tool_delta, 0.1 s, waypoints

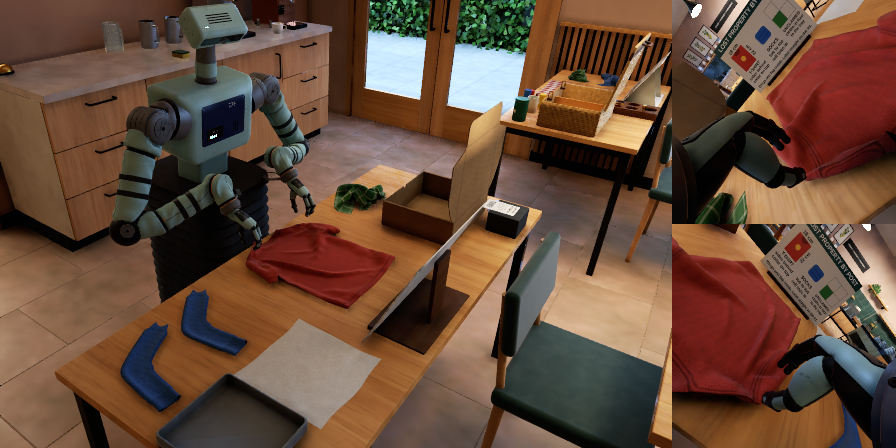R -242 895 1412, 6 100 -4, 82 -7 -56, 37, tips 13 14 105, 17 64 105, 3 64 105. L -96 896 1628, 7 100 -4, -82 8 56, 37, tips 13 -14 104, 18 -64 105, 3 -64 105. Base. Camera 968, 1 50 87, 100 -2 0

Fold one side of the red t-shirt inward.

R500516502498500500500t500500500i500500500m500501499 L500484501501500500500t500500500i499500500m500499500 B500500500
